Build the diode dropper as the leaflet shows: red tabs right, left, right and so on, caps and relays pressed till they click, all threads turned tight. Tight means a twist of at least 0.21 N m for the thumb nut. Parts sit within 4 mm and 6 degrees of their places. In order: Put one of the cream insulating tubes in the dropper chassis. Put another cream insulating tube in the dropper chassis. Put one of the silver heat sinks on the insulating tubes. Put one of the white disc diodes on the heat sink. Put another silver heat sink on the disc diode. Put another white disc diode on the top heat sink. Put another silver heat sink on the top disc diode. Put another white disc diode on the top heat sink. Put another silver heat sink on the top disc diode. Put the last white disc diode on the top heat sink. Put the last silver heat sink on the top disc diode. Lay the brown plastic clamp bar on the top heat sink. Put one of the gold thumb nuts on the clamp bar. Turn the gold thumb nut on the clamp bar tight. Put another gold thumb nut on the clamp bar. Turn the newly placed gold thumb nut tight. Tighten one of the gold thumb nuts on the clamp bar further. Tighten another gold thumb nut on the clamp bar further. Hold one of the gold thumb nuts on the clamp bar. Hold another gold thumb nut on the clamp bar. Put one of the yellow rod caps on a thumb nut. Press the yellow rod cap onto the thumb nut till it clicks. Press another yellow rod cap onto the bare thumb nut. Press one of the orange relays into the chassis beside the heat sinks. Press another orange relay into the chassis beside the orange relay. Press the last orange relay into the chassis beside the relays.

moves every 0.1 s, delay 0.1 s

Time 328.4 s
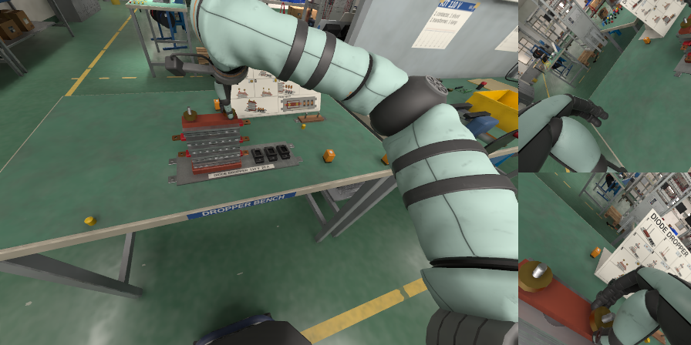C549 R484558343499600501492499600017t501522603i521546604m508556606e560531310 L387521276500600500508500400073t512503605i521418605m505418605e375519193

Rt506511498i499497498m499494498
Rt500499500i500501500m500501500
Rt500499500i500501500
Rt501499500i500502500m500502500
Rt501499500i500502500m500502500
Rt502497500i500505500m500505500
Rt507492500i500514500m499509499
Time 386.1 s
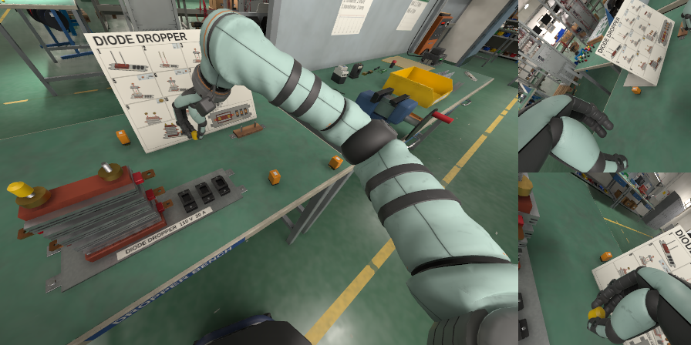C549 R467563326501600501410500545007t512529604i520549605m505547605e555549312 L387521275500600500508500400033t512483605i520438605m505438606e375519193

R477473461499508500500
R477474461500508500500
R478475463500507501500
R481478467499506501500
R484481471500506500500
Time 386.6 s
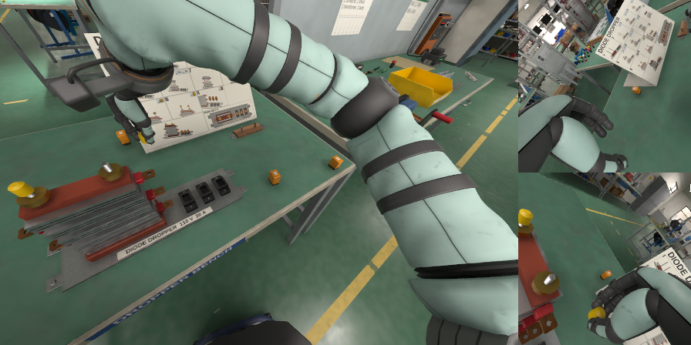C549 R454550305500600500418500557007t512529604i520549605m505547605e541531308 L387521275500600500508500400033t512483605i520438605m505438606e375519193

R486485476500505500500
R489490479500504501500
R493498486
R497503493
R500503497
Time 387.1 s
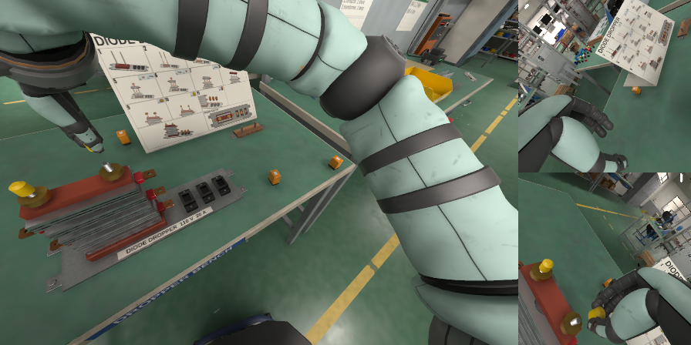C549 R446544293500600500423500564007t512529604i520549605m505547605e532521303 L387521275500600500508500400033t512483605i520438605m505438606e375519193

R501500499500501500500
Re496504500
hold
hold
R502501499
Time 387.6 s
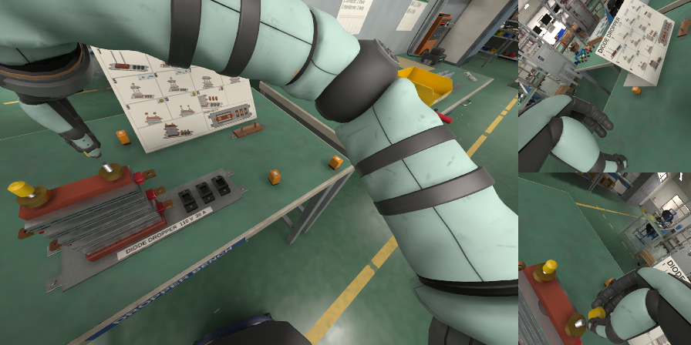C549 R445545292500600500424500565007t512529604i520549605m505547605e531522303 L387521275500600500508500400033t512483605i520438605m505438606e375519193

R502503499501500501500
R502504499502500502500
R502504499
R502503499502500501500
R502503499502500501500
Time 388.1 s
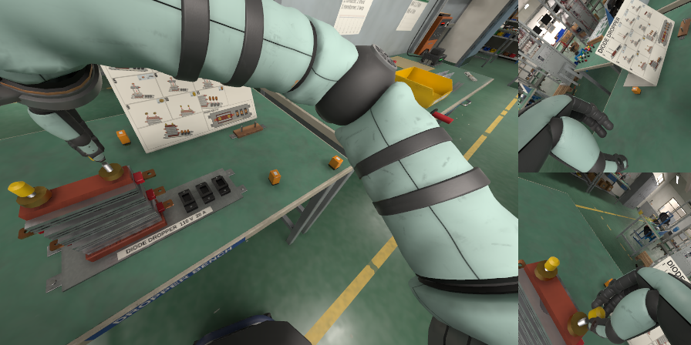C549 R446547292498600502424497565007t512529604i520549605m505547605e531524304 L387521275500600500508500400033t512483605i520438605m505438606e375519193

R502503499
R502504499
R502504499
R501504499
R501503499
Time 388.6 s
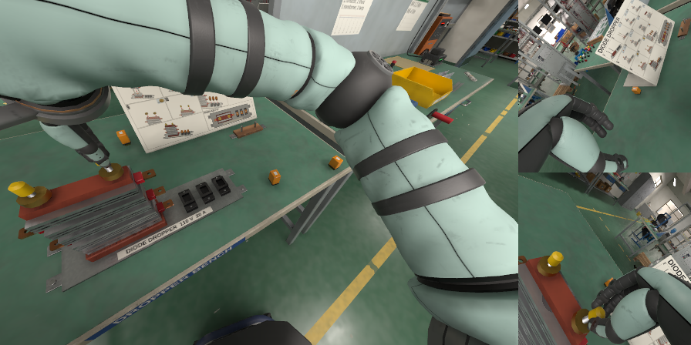C549 R446550292498600504424496565007t512529604i520549605m505547605e532525304 L387521275500600500508500400033t512483605i520438605m505438606e375519193

R502502499
hold
R501500499t502508497
hold
hold
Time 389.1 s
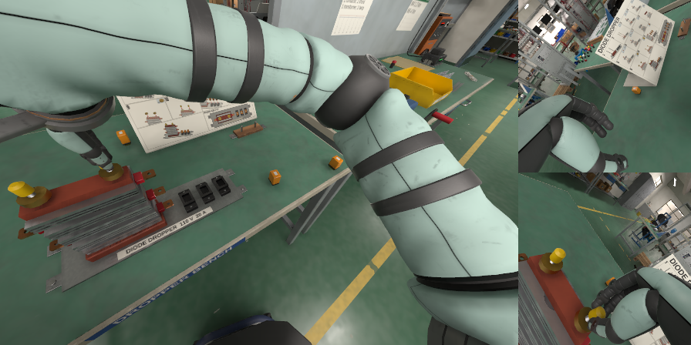C549 R446552292498600504424496565007t512529604i520549605m505547605e532526304 L387521275500600500508500400033t512483605i520438605m505438606e375519193

Rt500501500i499500500m500499499
R501499499t500508498i499496499m500495498
R502500499t501515495i498493497m500492496
R502500499t501518494i498491497m500491496
hold
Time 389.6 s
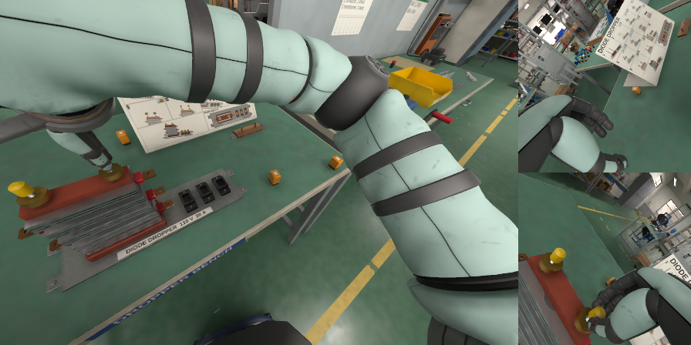C549 R446552292498600504424496565006t513529604i520549605m505547605e532526305 L387521275500600500508500400033t512483605i520438605m505438606e375519193

R501500498
R501501498
R501503498i499490496m499490495
R501503499
R501504499
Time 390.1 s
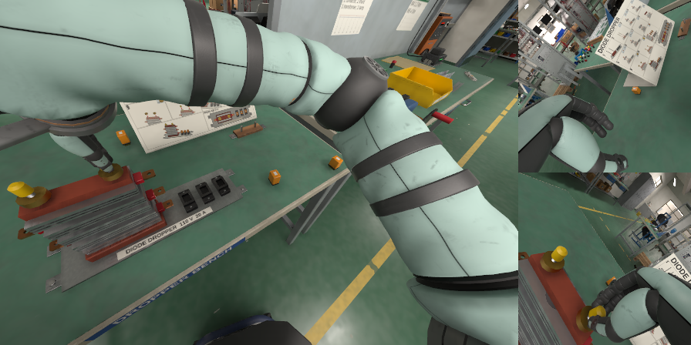C549 R446553292498600504424496565006t513530604i520549605m506547605e532527305 L387521275500600500508500400033t512483605i520438605m505438606e375519193

R501505499
R501505499i498492498m499491496
hold
hold
R501501498
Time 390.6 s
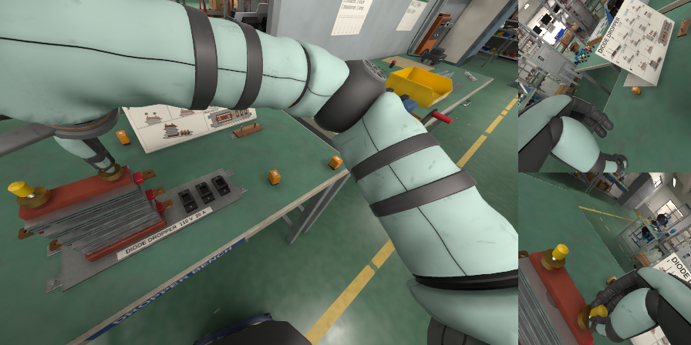C549 R446554293497600504424495565005t513530604i521548605m505547605e532527305 L387521275500600500508500400033t512483605i520438605m505438606e375519193

R501498498
R501496499
R501495499
hold
R501496498
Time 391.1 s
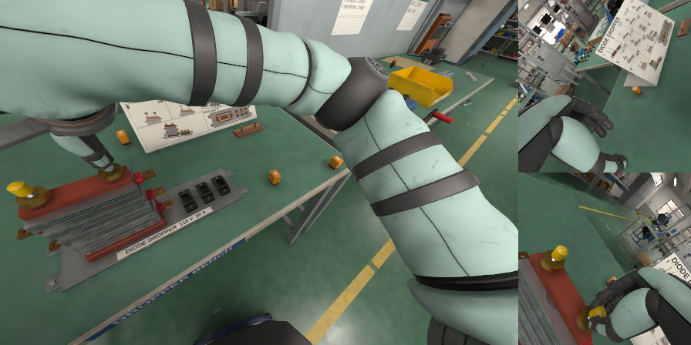C549 R446553292498600504424496565005t513530604i521548605m505547605e532527304 L387521275500600500508500400033t512483605i520438605m505438606e375519193

hold
hold
R501498499
hold
hold
hold
R501498499
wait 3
R501497499t502512496i498494498m500494497 L503503506500499500500t500502500i500498500m500498500
R501496498t500503499i499498499m500498499 L504508514500497500500t500506500i500494500m500494500
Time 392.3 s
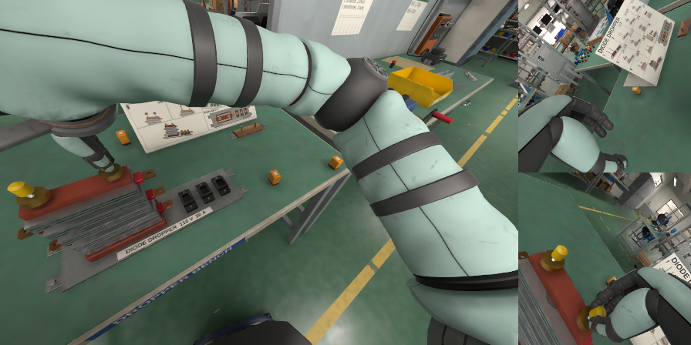C549 R446553292498600504424496565005t513530604i521548605m505547605e532527305 L387521275500600500508500400033t512483605i520438605m505438606e375519193

Rt500499500i500501500m500501500 L506513521500496500500
R502495499t500499500i500501500m500501500 L507517527500495500500
R503488499t500499500i500502500m500502500 L508522534501493500500
R505481500t500498500i500502500m500502500 L509526539501492501500
R515477503500501501500t500494500i500506499m500507499 L510527541501492501500
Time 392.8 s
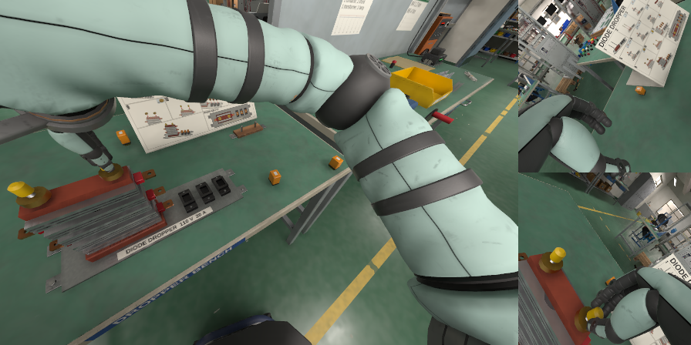C549 R446551292498600504424496565010t513528604i521551606m505550606e532525304 L390530289501600499517499401044t512489605i520432605m505432606e376516201

R526476507500502501500t500489500i500511499m500512499 L510528542501491500500
R536476510500503500500t500491500i499510500 L510528542501491500500
R544477512499504499500 L510527542501492500500e510496539
R547479513499504499500 L509527542501492500500e512497540
R548479514500504499500 L509527542501492501500
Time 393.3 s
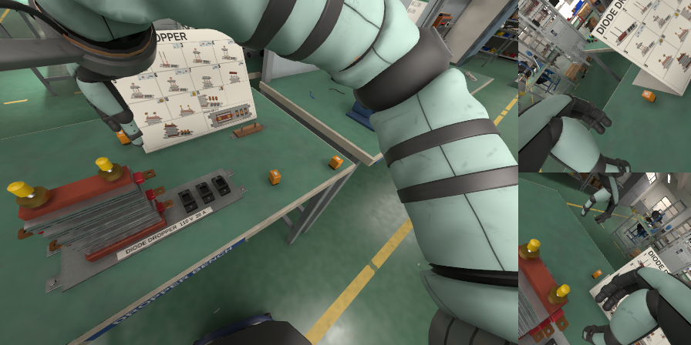C549 R461539297497600503427495568031t512518604i520561605m505561605e547518305 L395546312500600499532499405045t512489605i520432605m505432606e379513219

R548479513499504499500e542496498 L509528542501492501500
R548480513499505499500e541500497 L509528542501491500500
R548480515499505499500 L509528542502491500500
R548480515499504499500 L509527541502492501500
R549482513499504499500 L509527539501492501500
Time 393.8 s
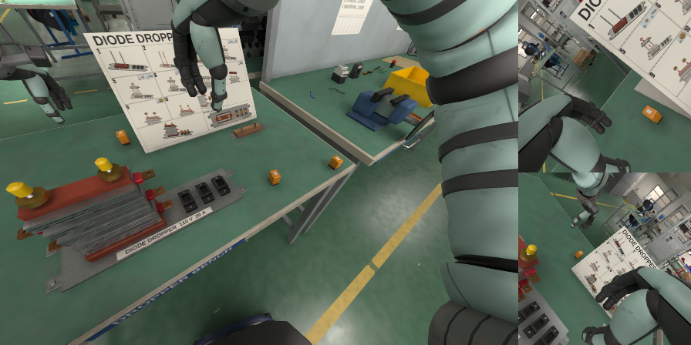C549 R487528304497600503433496574032t512517604i520562605m505562605e570515303 L399562336501600499547499412045t512489605i520432605m505432606e388516243

R550483514500505499500 L508526536501492501500
R550487515500505499500 L506525529502494500500
R550491514499504499500 L504523521502496500500
R550495514499505498500 L503519511
R550497514500505498500e533512482 L501514504501499501500
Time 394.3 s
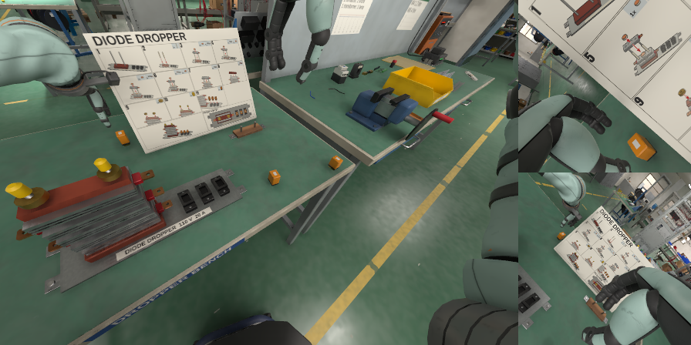C549 R514521312498600502438497579032t512517604i520562605m505562605e593516294 L402577354500600499557499418045t512489605i520432605m505432606e401526260

R550498514500505499500e531512480 L500507500
R551498515499505499500e529511478
R551498515499505499500 L500499498e504500504
R550499515500504499500
R548498514500504499500
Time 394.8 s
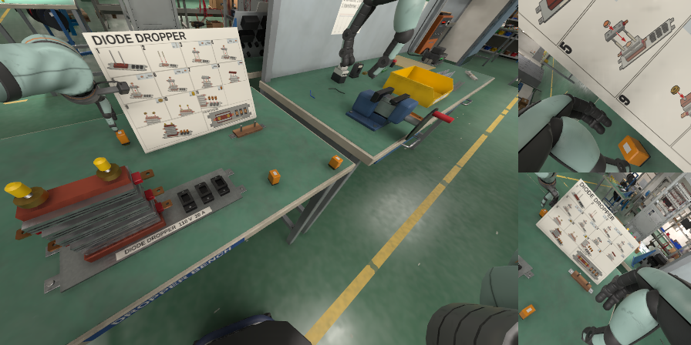C549 R542521321499600501446499584032t512517604i520562605m505562605e611521280 L402582355500600500558500418045t512489605i520432605m505432606e402528262

R544498512500505499500
R536498510500504499500
R526499507500502499500
R513499503500501499500
R503498500500501499500
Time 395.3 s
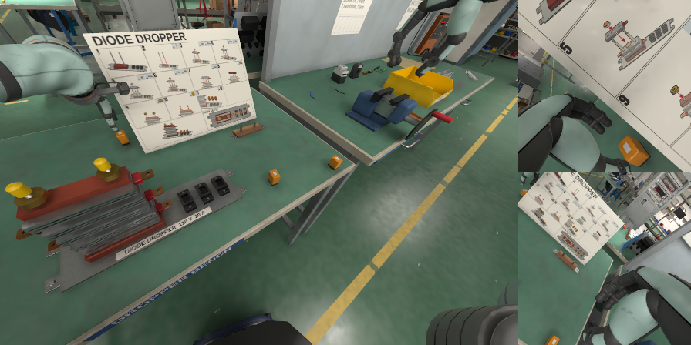C549 R563521328499600500451499587032t512517604i520562605m505562605e619522269 L402582355500600500558500418045t512489605i520432605m505432606e402527262

hold
hold
hold
hold
R498498498
hold
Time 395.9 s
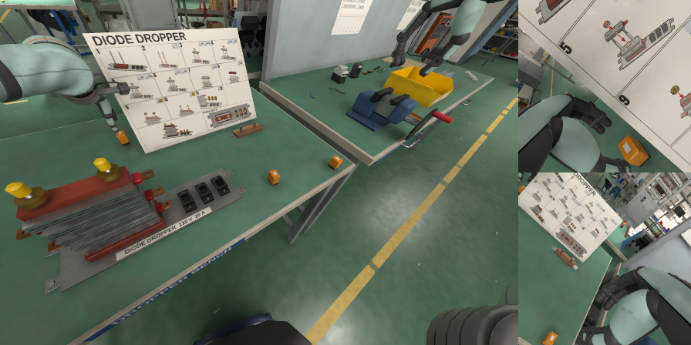C549 R564521328500600500452500588032t512517604i520562605m505562605e619522269 L402582355500600500558500418045t512489605i520432605m505432606e402527262

R498499498
hold
hold
L500503499
L500509500
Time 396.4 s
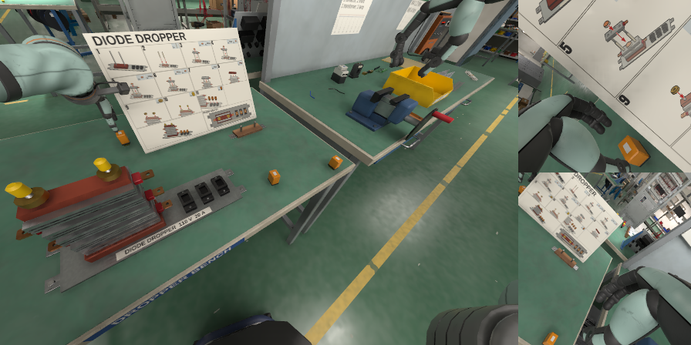C549 R564521328500600500452500588032t512517604i520562605m505562605e619522269 L402582355500600500558500418045t512489605i520432605m505432606e402527262

L500511500500499499500
L500511500
L500510499
L499510498
L499511498
